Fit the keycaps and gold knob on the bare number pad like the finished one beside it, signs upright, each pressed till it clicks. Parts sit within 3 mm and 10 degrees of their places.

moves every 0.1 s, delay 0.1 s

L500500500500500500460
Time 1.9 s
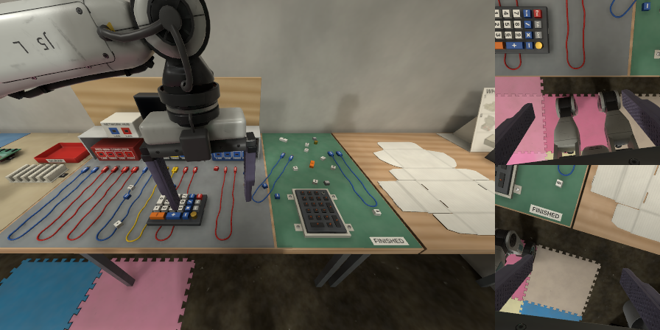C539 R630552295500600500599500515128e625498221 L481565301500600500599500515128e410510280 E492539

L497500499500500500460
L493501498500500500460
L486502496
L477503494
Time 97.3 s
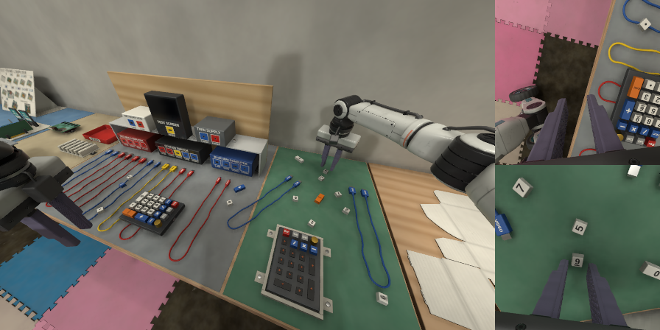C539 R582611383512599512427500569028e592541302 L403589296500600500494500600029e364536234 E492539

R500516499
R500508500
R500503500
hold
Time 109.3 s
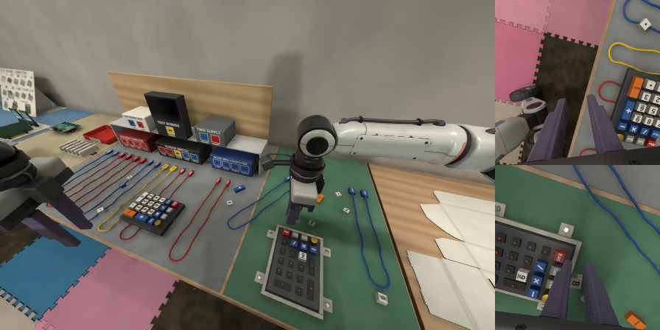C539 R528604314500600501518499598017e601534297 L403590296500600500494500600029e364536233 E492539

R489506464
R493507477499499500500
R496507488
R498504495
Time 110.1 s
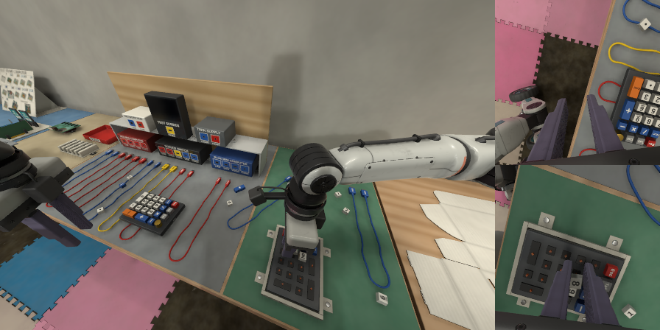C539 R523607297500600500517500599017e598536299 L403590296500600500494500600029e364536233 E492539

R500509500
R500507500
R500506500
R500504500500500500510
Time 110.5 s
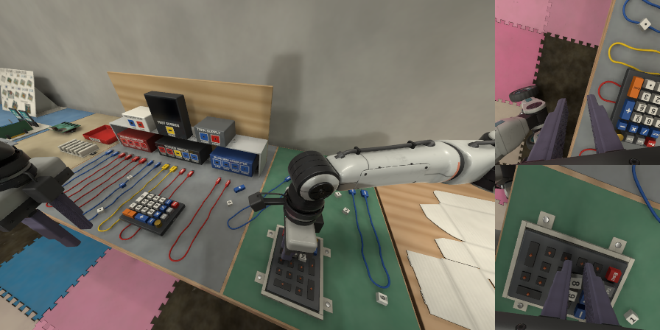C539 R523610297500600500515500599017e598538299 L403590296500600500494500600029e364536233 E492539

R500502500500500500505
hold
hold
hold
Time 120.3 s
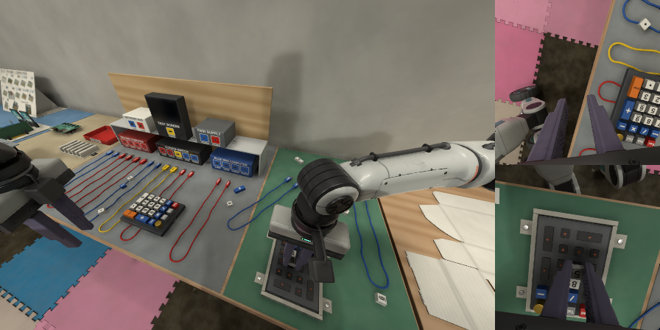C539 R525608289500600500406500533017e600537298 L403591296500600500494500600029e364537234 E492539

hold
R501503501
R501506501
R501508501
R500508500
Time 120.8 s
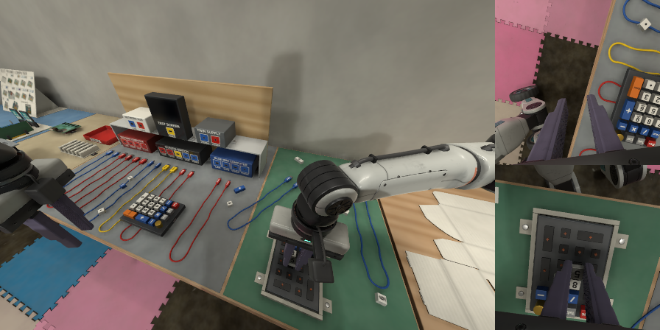C539 R525609290500600500406500533017e600538298 L403591296500600500494500600029e364537233 E492539

R500506500
R499504500500500500510
R500502500500500500505
hold
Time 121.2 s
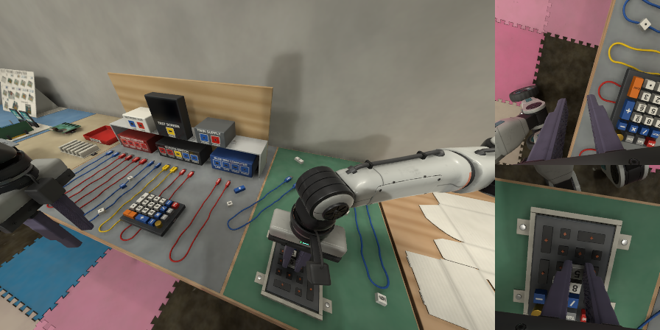C539 R525612290500600500406500533017e600540298 L403591296500600500494500600029e364537233 E492539

R500500500
hold
hold
hold
hold
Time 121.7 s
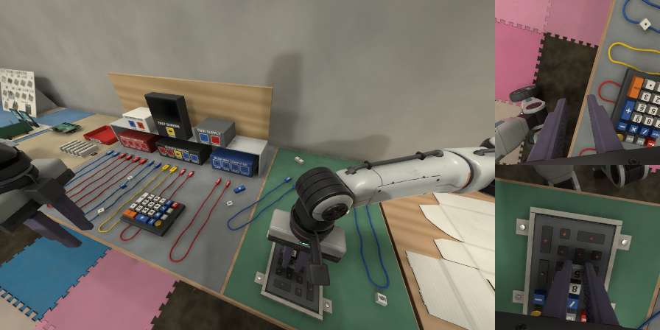C539 R525612290500600500406500533019e600540298 L403591296500600500494500600029e364537233 E492539

hold
hold
R501494501
R501489502500500500486
R501492502
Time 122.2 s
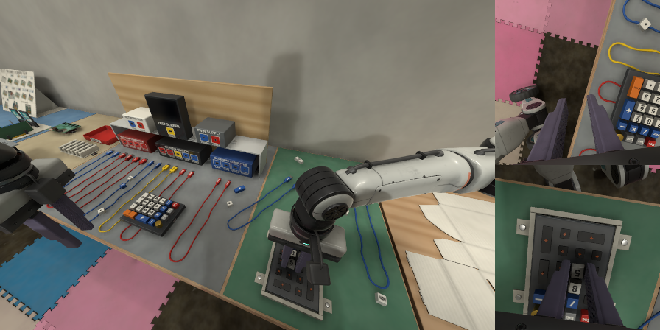C539 R525612290500600500406500533022e600539298 L403591296500600500494500600029e364537233 E492539

hold
R500500500
hold
hold
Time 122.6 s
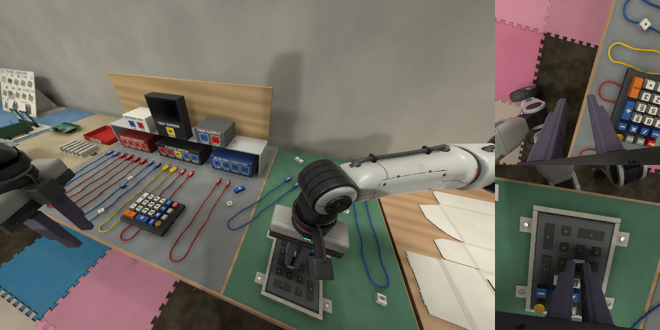C539 R526609290500600500406500533007e600538297 L403591296500600500494500600029e364537233 E492539

hold
R500504500
R500507500
R500507500
R500507500
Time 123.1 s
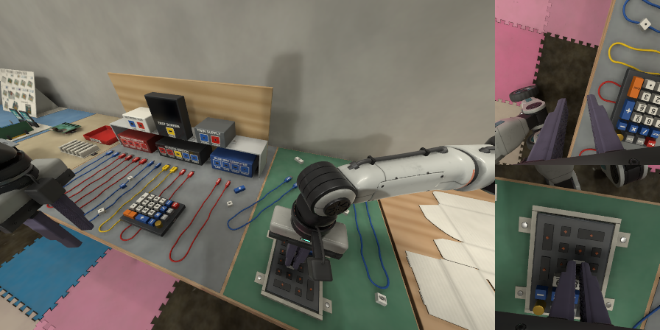C539 R526610291500600501406500533007e600539297 L403591296500600500494500600029e364537233 E492539

R500510500
R500513500
hold
hold
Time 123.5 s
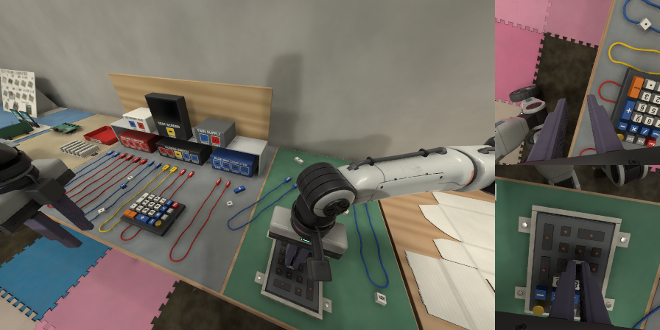C539 R526611291500600501406500533007e600539298 L403591297500600500494500600029e364537234 E492539

R500504500
R500495501499501500521
R501489503499502501500
R502486507499504501500
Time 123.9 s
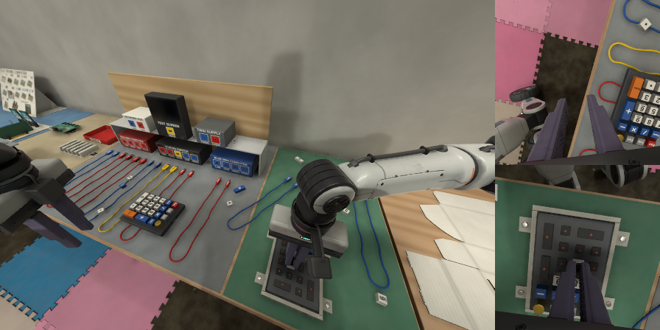C539 R526609291500600500406500534009e600538297 L403591296500600500494500600029e364537233 E492539

R506486520498509501500
R510486534497514501500
R513487548496519502500e512494491
R516489557496523503500e510495492
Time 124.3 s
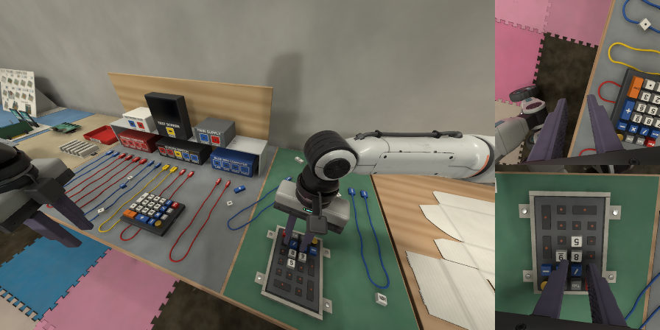C539 R529603302498600496413500549028e604536295 L403590296500600500494500600029e364537233 E492539

R518492562496528504500e506499495
R518494563495533506500e504503497
R518497564495538508500e503504498
R518499564496542509500e501503499
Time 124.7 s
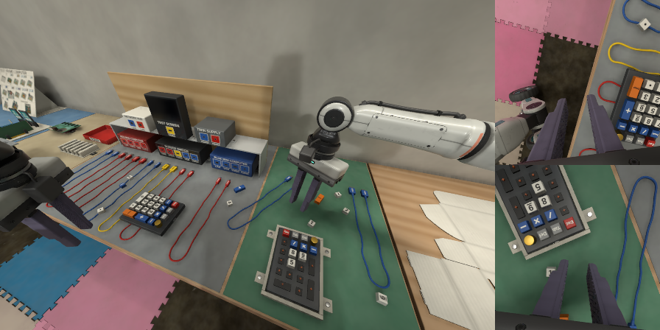C539 R536599328487599491443500582028e607535293 L403590296500600500494500600029e364537234 E492539

R518500564498547510500
R517501565499550511500
R518502565501548511500
R518504564503545510500
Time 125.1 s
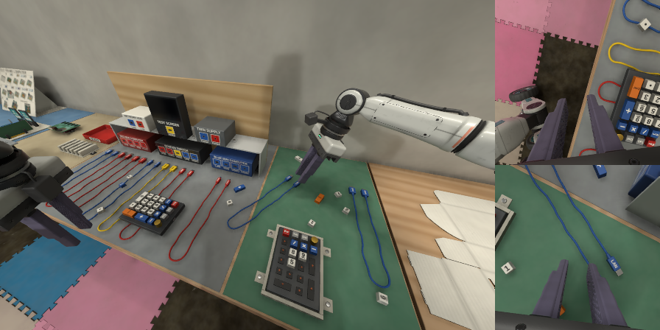C539 R543598353470596500501501600028e607537292 L403589296500600500494500600029e364536234 E492539

R517505564505541509500e495504504
R516507564506536508500e488503510
R516510564506531506500
R515514561505526504500
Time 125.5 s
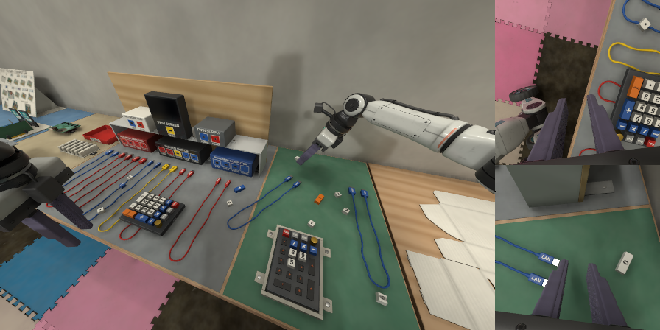C539 R551600381464590524558501581028e604539295 L403590296500600500494500600029e364536234 E492539

R513516551505521503500
R509517540504516502500
R505516525503511501500
R501514512503507500500
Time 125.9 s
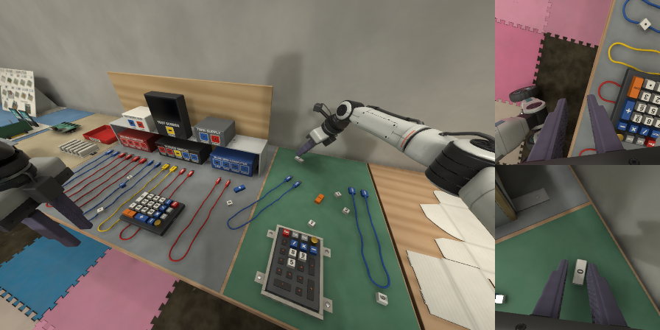C539 R558607404471587541582501557028e591544302 L403590296500600500494500600029e364536234 E492539

hold
R499503501
R499501501500500500500
hold
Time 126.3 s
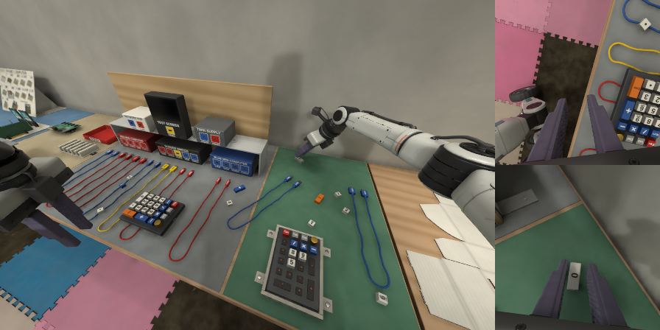C539 R558610406473586544585500553028e590546303 L403590296500600500494500600029e364536234 E492539

hold
R499509499
R499518498500499500500
R499516499
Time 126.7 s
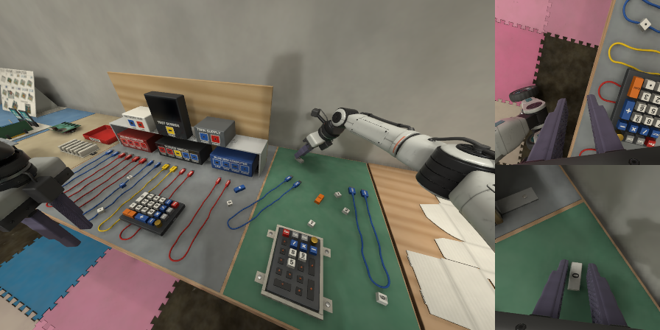C539 R558613406472586543584500554028e589547303 L403590296500600500494500600029e364536234 E492539

R500508500
R499503500
hold
R500500500
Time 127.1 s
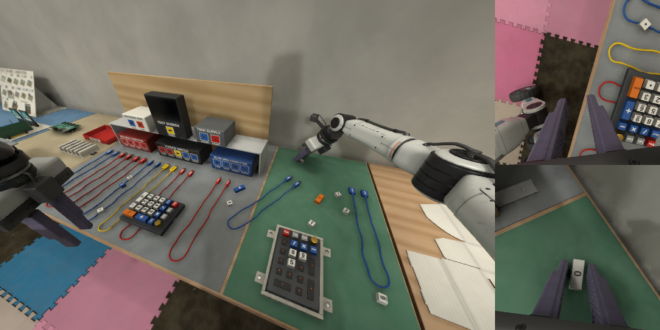C539 R558616405472586543584500554028e589549303 L403590296500600500494500600029e364536234 E492539

R500500500500500500472
hold
hold
hold
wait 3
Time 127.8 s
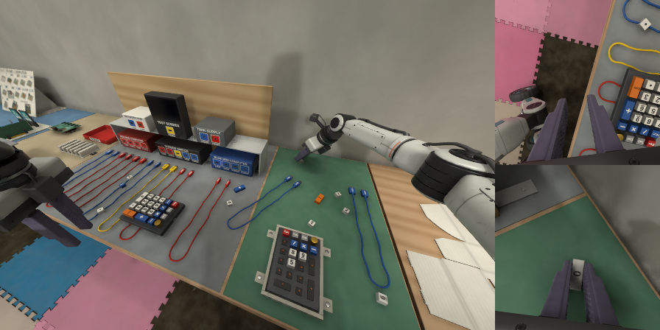C539 R558616405472586543584500554017e589549303 L403590296500600500494500600029e364536234 E492539

hold
R500494500
R500488499
R498480493500499500500e513487496
R494476483500497500500e523485491
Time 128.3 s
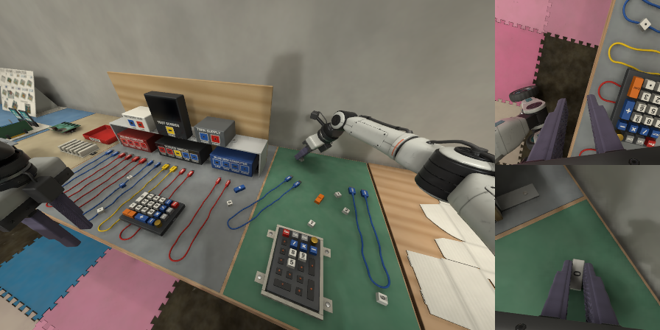C539 R558614405472586543584500554017e589548302 L403590296500600500494500600029e364536234 E492539

R487476468500495500500e534484483
R481479454500492500500
R478485444499489500500
R476489440499487501500
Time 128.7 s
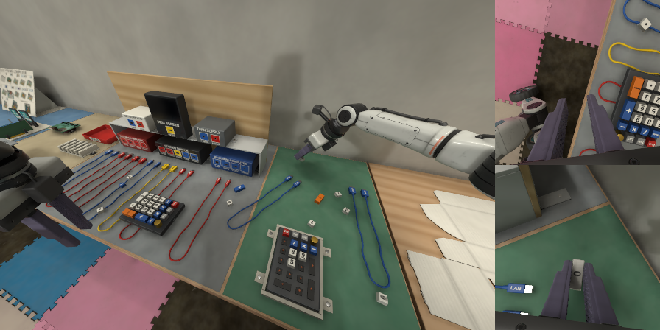C539 R553604393470585542580499560017e603541295 L403589296500600500494500600029e364536234 E492539

R474495438499484501500
R474499438499481500500e522498478
R474503438499480500500e517497482
R475506438498481500500
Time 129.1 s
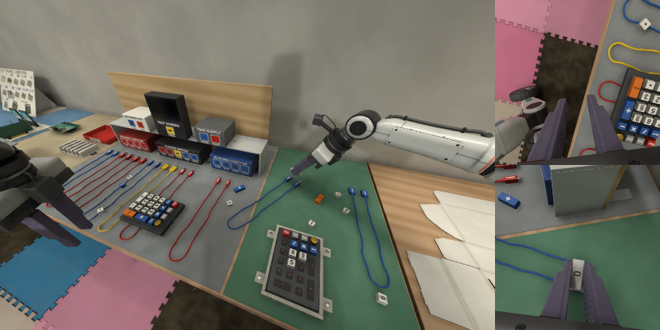C539 R542601366461585535565499576017e616540285 L403590296500600500494500600029e364536234 E492539

R476511442498482501500
R478515447499484501500
R482518458500488500500
R487520470500491500500
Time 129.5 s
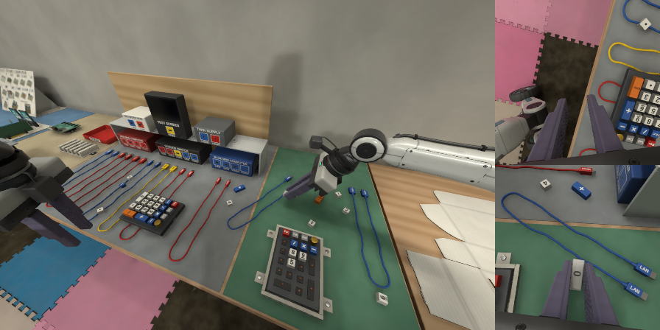C539 R531606339453586522541499591017e621541278 L403589296500600500494500600029e364536234 E492539

R493518483499494500500
R498513493499496500500
R499507498
hold
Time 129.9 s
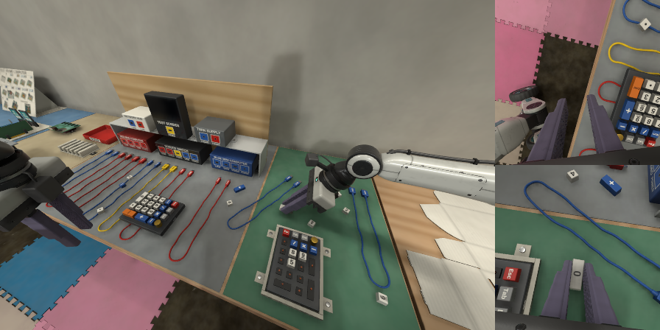C539 R528613332452586517533500594017e621543277 L403589296500600500494500600029e364536234 E492539

hold
hold
R501504501
R501509501
R500509500
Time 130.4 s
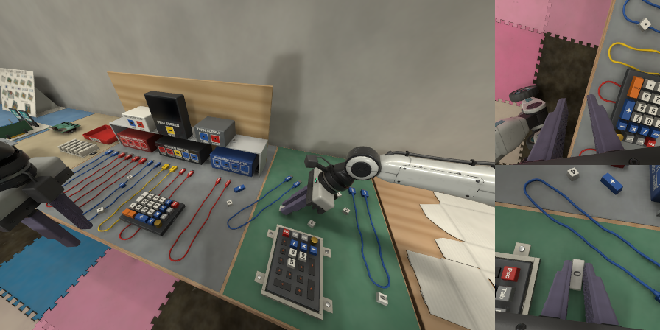C539 R529614333452586517533500594017e621544277 L403590296500600500494500600029e364536234 E492539

R500505500500500500511
R500502500
hold
hold
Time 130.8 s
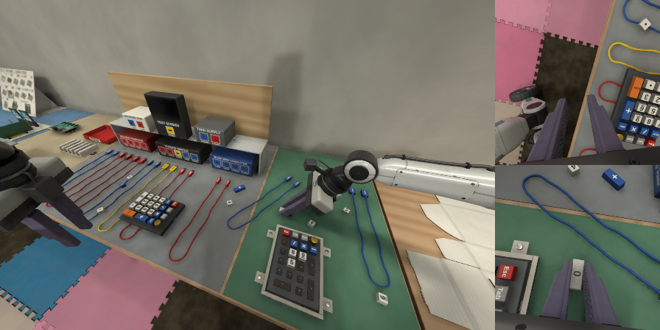C539 R529616333452586517533500594017e621545278 L403590296500600500494500600029e364536234 E492539

hold
hold
R500499500
R500494500
R500489500
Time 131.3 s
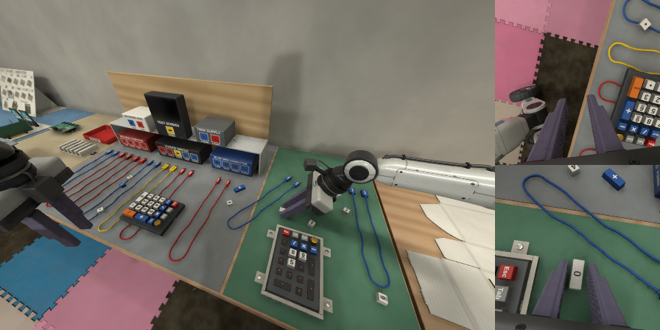C539 R528616332452586517533500594028e621545278 L403590296500600500494500600029e364536234 E492539

R500486501
R500486500
R500492500
R500497500
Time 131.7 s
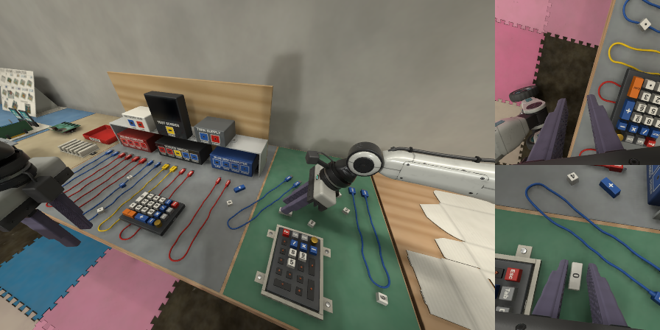C539 R528611333452586517533500594028e622543277 L403590296500600500494500600029e364536234 E492539

hold
hold
R501496499500499499500
R502491496499497497500
R504484489498495493500e497489505
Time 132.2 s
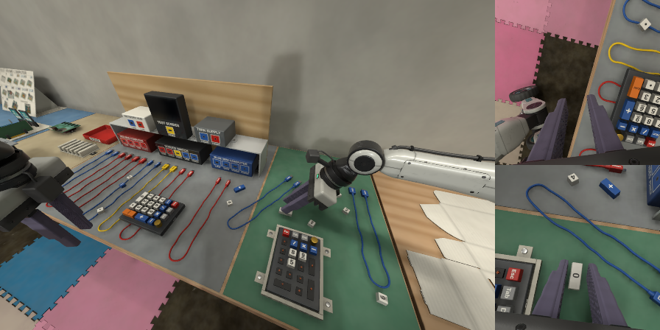C539 R529609332452586517533500594028e622543277 L403589296500600500494500600029e364536234 E492539

R506480479497492489500e497485506
R511477467496489485500e495485506
R514477458496487482500e494483507
R516478453497485480500
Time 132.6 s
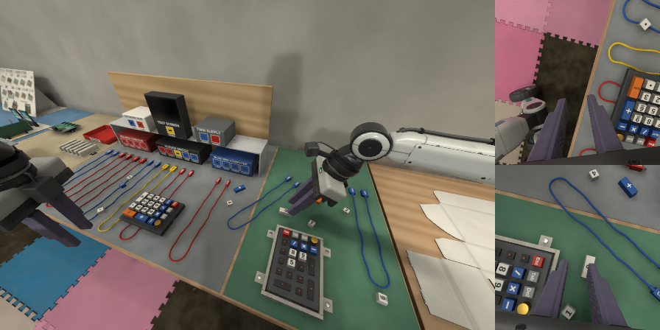C539 R532601323464593508522500598028e620538279 L403590296500600500494500600029e364536234 E492539

R517481452497486480500
R515485459498488483500
R512490468499490487500
R508494477499493491500
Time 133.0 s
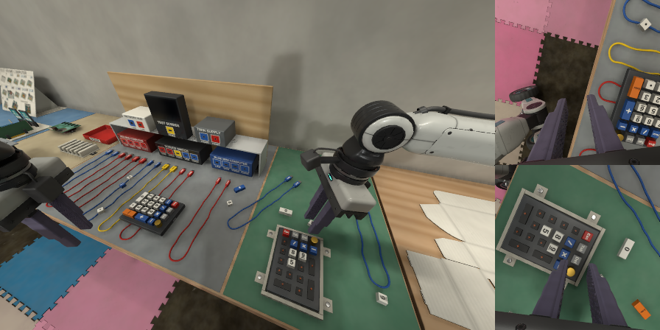C539 R539592304490600501502499600028e617531282 L403590296500600500494500600029e364536234 E492539

R505496486499496494500
hold
R500500498
hold
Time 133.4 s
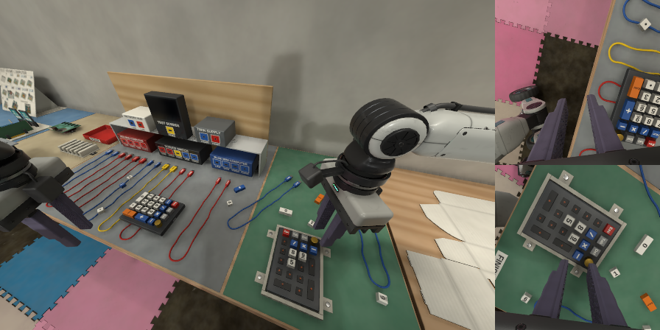C539 R541590297500600500494500600028e615529284 L403590296500600500494500600029e364536234 E492539

R500500500
B500500499
B501500492
B502500479
B502500464
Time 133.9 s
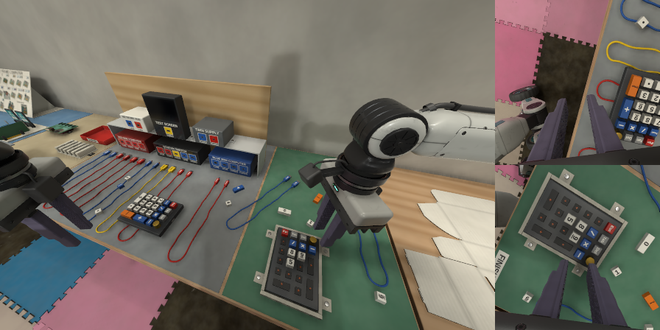C539 R541590297500600500494500600028e615529285 L403590296500600500494500600029e365536234 E492539

L501500501 B503500451
R501500499 B504500441
L501500501 B505500433
B506499429
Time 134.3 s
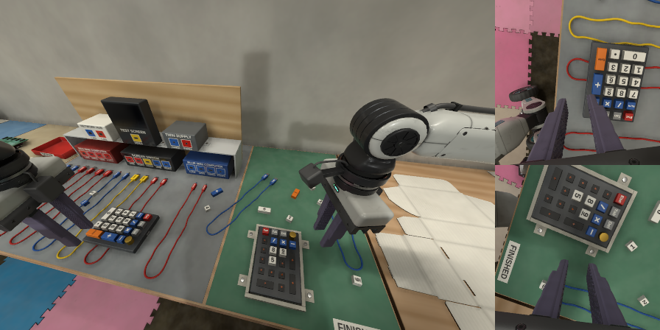C539 R541591297500600500494500600028e613529287 L403590297500600500494500600029e364536230 E492539

B506499428
B505500431
R500500500 B504500438
B504500447
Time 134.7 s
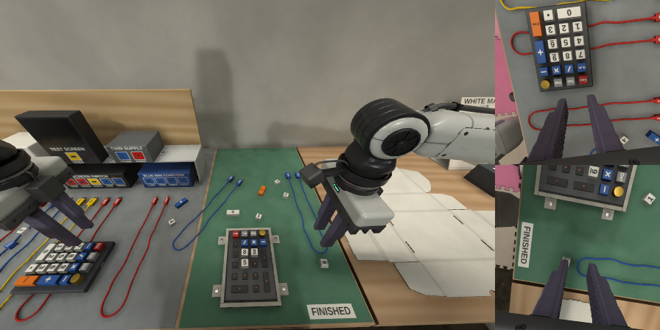C539 R541591297500600500494500600028e614529287 L404590297500600500494500600029e364536231 E492539

B503500459
B502500473
R499500500 L499500499 B501500487
L499500498
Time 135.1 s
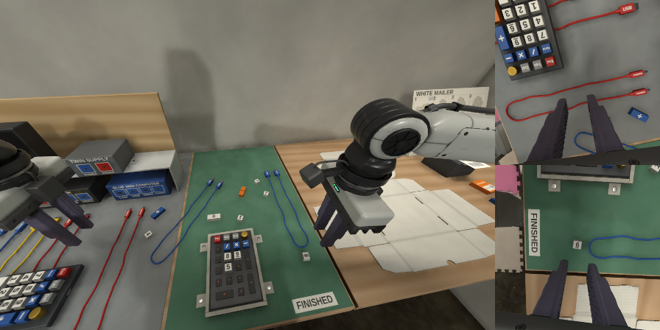C539 R541591297500600500494500600028e615529285 L404590297500600500494500600029e364536233 E492539

L499500499
hold
hold
E501500
E514505
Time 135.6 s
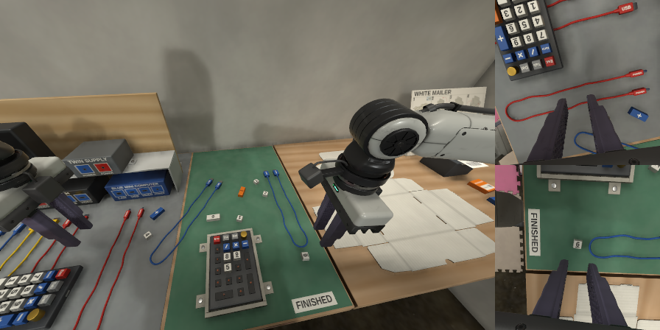C539 R541591297500600500494500600028e615529284 L403590296500600500494500600029e364536234 E492539

E541516
E574529
E598538
E605541
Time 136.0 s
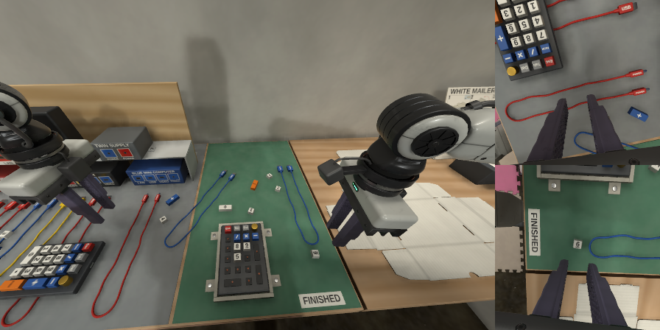C542 R550589291500600500508500600028e622528268 L414588310500600500508500600029e367535253 E500542

E591535
E560523
hold
hold
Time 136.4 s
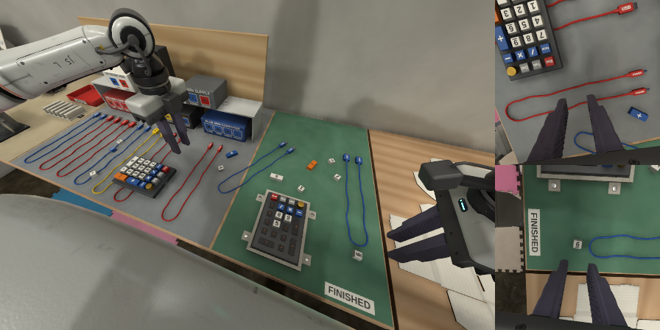C551 R571586268500600500547500588028e628524219 L452585338500600500546500589029e387532304 E523551

hold
hold
hold
hold
R500505500500500500496
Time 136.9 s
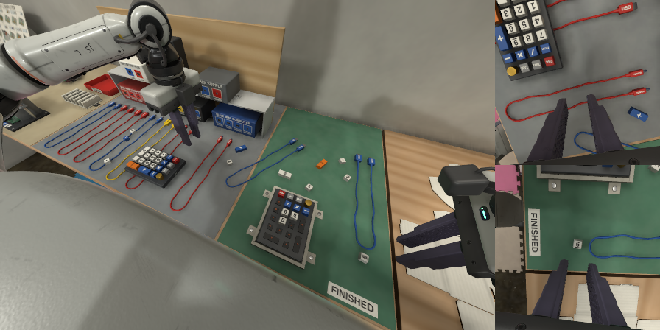C552 R572586265500600500550500587028e627524214 L457585340500600500550500587029e390532309 E525552

R500512500
R499523499
R499532499
R500536499
